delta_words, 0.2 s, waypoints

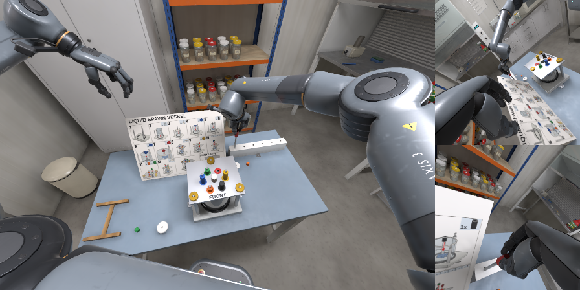R 89 484 529, 0 100 -1, 55 0 83, 8, tips 17 33 123, 24 56 125, 6 58 125, -13 41 58. L -330 259 461, 0 100 0, -99 0 -17, 40, tips 16 -18 123, 26 -75 125, 6 -75 125, -13 -40 67. Base. Head 10 48. Camera 671, 0 74 67, 100 0 0

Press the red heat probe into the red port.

R left 6 up 43 near 15 tipaway 0 close 8t503524490i499487494m500487493r500500500 L right 0 open 1t500501500i500500500m500500500r500500500 B500500500
